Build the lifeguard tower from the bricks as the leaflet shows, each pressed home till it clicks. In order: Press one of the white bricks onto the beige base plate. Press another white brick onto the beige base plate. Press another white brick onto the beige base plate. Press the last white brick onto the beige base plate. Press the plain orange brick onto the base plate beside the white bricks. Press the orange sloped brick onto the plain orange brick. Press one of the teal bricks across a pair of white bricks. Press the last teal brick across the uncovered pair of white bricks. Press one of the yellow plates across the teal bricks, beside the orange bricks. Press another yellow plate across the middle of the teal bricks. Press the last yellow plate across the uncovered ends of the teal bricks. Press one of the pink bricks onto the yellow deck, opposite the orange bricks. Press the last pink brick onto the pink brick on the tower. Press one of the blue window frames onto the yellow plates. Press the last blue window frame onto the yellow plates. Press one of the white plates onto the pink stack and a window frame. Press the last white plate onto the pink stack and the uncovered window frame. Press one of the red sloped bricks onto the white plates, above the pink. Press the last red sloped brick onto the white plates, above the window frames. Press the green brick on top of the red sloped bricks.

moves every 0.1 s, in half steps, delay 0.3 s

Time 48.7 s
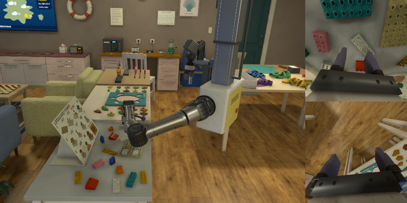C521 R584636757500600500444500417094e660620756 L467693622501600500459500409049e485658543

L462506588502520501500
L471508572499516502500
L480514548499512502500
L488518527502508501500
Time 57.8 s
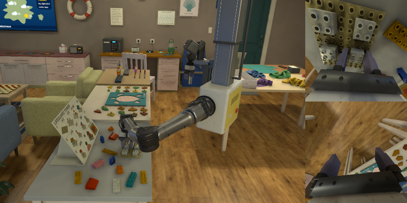C521 R584636757500600500444500417094e660621756 L468702583500600499401500510043e500646509

L494462438500488500506
L493472412500484500500
L491480400500482500500
L490486396500482500500
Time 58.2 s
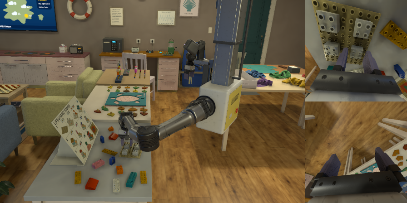C521 R584635757500600500444500417094e660621756 L468697581500600500400500509043e502643507

L488488395500482500500
L488492395500482500500
L489494393500482500500
L491498398500482500500
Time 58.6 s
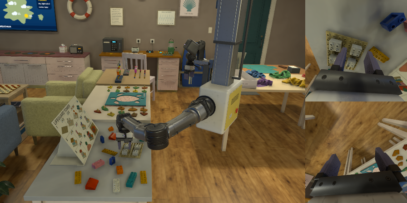C521 R584636757500600500444500417094e660621756 L466692561500600500400500497049e513633495

L491502405500482500500
L492512420500486500500
L493518440500490500500e521492489
L497524463499492502500
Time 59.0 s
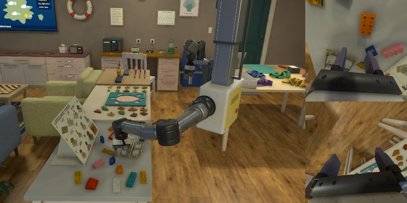C521 R584636757500600500444500417094e660621756 L464691540500600500401500484049e524624488

L498522482499494502500
L500516494
hold
hold
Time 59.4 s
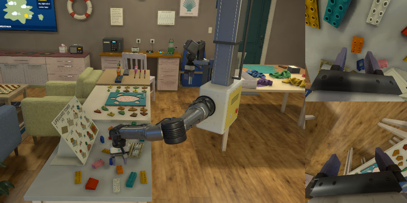C521 R584636757500600500444500417094e660621756 L463694526500600501403500476049e529621485

hold
L500512500499500497500
L500524500
L500530500
L500528500500500500490
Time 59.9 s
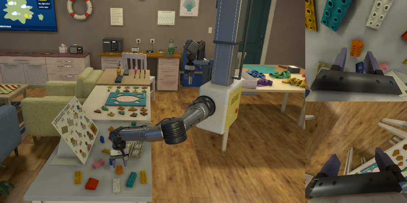C521 R584636757500600500444500417094e660621756 L463696525500600500403500475049e529621485

L500522500
L500516500
L500510500
hold
